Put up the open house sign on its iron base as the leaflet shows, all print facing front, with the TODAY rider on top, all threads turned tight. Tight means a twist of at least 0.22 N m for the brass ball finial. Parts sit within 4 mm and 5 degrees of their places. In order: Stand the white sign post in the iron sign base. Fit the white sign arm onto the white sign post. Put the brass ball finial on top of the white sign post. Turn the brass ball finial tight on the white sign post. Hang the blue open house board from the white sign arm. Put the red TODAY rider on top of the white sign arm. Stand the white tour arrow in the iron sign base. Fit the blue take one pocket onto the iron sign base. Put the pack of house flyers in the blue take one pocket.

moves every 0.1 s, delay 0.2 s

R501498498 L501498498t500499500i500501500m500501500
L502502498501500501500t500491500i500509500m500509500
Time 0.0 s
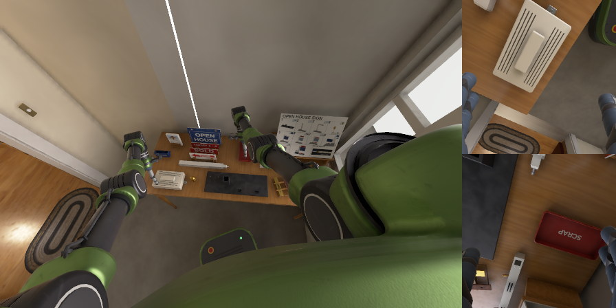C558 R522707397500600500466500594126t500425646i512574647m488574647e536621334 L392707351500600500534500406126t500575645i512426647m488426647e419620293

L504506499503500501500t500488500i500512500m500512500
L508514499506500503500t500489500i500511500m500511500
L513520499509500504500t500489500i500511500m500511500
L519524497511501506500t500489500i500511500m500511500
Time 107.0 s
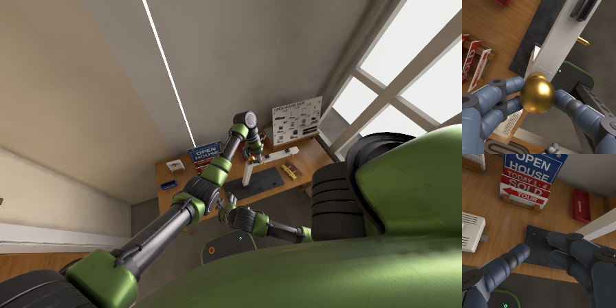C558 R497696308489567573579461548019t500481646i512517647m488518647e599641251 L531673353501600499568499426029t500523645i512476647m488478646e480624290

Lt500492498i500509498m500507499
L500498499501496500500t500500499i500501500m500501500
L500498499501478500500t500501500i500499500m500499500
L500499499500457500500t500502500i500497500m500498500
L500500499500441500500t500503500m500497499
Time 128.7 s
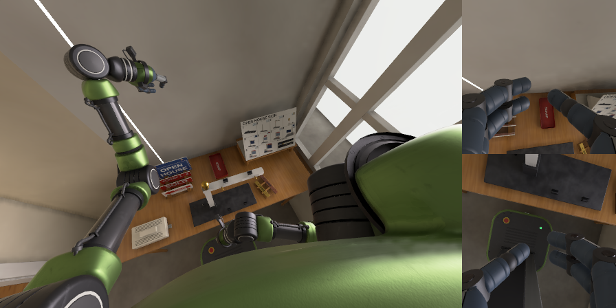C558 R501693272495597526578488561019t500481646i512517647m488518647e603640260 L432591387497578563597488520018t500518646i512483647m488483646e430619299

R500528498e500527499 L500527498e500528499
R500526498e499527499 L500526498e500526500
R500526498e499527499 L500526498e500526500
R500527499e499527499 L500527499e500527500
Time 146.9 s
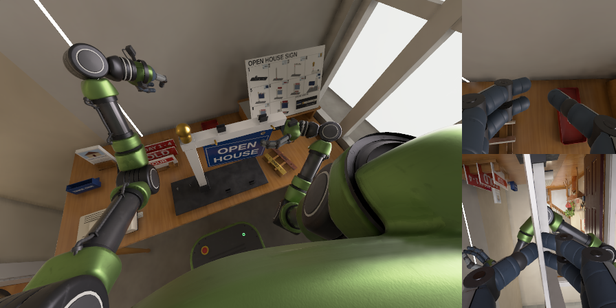C558 R539617339408516465536500407000t500493645i512507646m488508646e561654278 L432590387497578563597488520018t500518646i512483647m488483646e430618299

R510466465499495500500
R504464473497496500500
R499467482496497501500
R496475493495498501500
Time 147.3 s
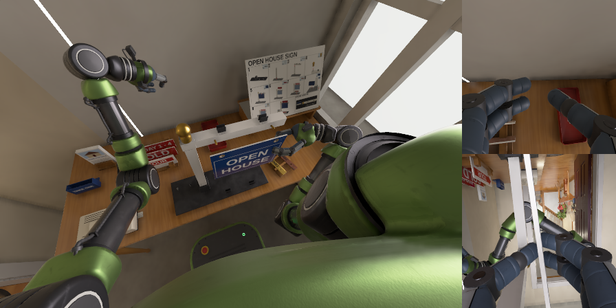C558 R544607326410517460541501409000t500493645i512507646m488508646e564653279 L432590387497578563597488520018t500518646i512483647m488483646e430618299

R495483500496499501500
R495491505
R496496506
hold
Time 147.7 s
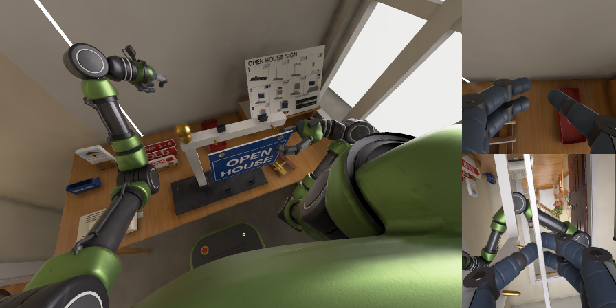C558 R543599324411515457543497410000t500493645i512507646m488508646e566652283 L432590387497578563597488520018t500518646i512483647m488483646e430618299

R499499502
hold
hold
hold
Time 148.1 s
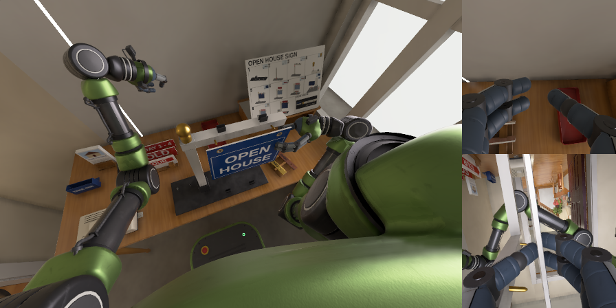C558 R543599325411515457543496410000t500493645i512507646m488508646e566652284 L432590387497578563597488520018t500518646i512483647m488483646e430618299

hold
hold
R499500498
hold
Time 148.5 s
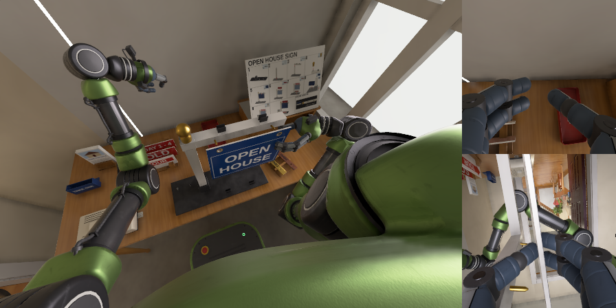C558 R543599325411515457543496410000t500493645i512507646m488508646e566652284 L432590387497578563597488520018t500518646i512483647m488483646e430618299

hold
R499499499
Rt500523487i500480489m500478487
hold
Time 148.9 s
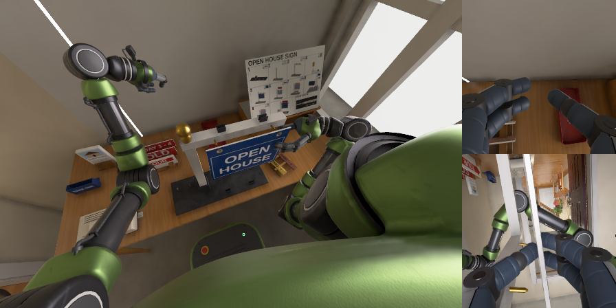C558 R542599325411515457543496410000t500493645i512507646m488508646e566652283 L432590387497578563597488520018t500518646i512483647m488483646e430618299

hold
R499499500
R498499502500501500500
R497499504
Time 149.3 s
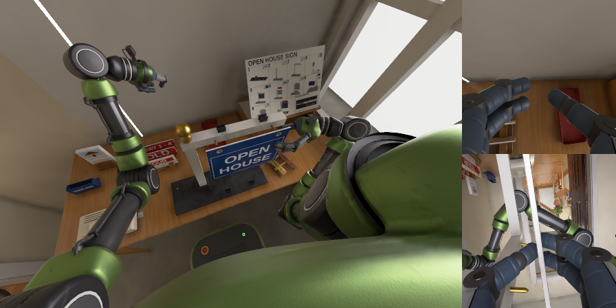C558 R542599325411515457543496410000t500493645i512507646m488508646e566652283 L432590387497578563597488520018t500518646i512483647m488483646e430618299

R497500505
R497500505
R497500505
R498499505
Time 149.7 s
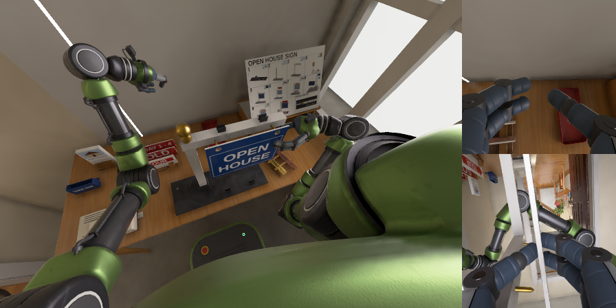C558 R541599327411515458542496409000t500493645i512507646m488508646e566652284 L432590387497578563597488520018t500518646i512483647m488483646e430618299

R498499505
R497500506
R497500506
R497500506
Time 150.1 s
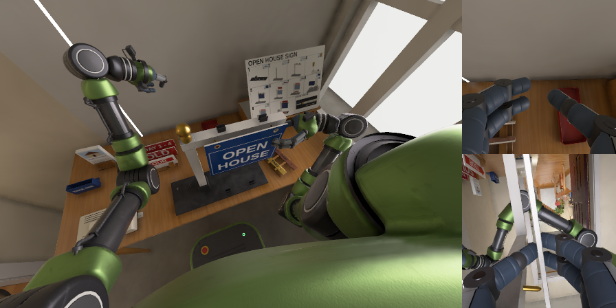C558 R541600330411515458542496409000t500493645i512507646m488508646e566651285 L432590387497578563597488520018t500518646i512483647m488483646e430618299

R498500505
R498501505
R497501505
R497501505
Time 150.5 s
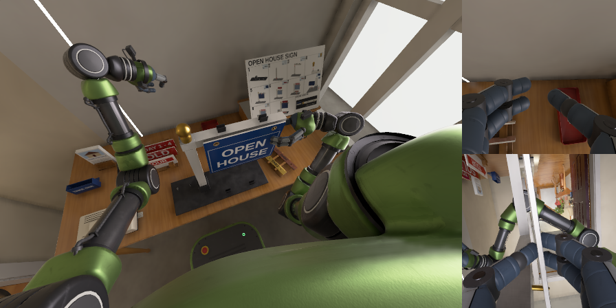C558 R540600332411515458542496409000t500493645i512507646m488508646e566651286 L432590387497578563597488520018t500518646i512483647m488483646e430618299

R497501505
R498502504
R499502502
R499502500
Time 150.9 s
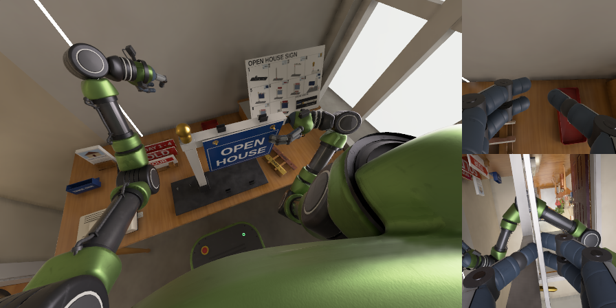C558 R539601334411515458542496409000t500493645i512507646m488508646e566651287 L432590387497578563597488520018t500518646i512483647m488483646e430618299

hold
hold
hold
R500499499500500500500t500517492i500485493m500483491
